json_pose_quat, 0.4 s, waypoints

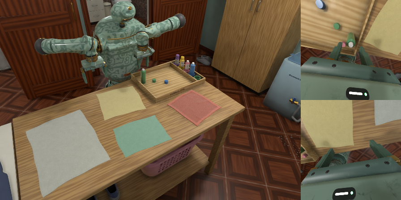R 436 -325 180, -1 0 -100, 0 -100 0, 110. L 411 9 148, 1 0 -100, 0 -100 0, 52. Base. Camera 1393 -556 795, -65 41 -64, 53 85 0
{"right": {"position": [0.436, -0.325, 0.180], "rotation": [0.002, -1.000, 0.000, 0.005], "gripper": 0.110}, "left": {"position": [0.411, 0.009, 0.148], "rotation": [0.001, -1.000, -0.002, -0.006], "gripper": 0.052}, "base": [0.000, 0.000, 0.000]}

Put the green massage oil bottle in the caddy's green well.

{"left": {"position": [0.411, 0.009, 0.080]}}
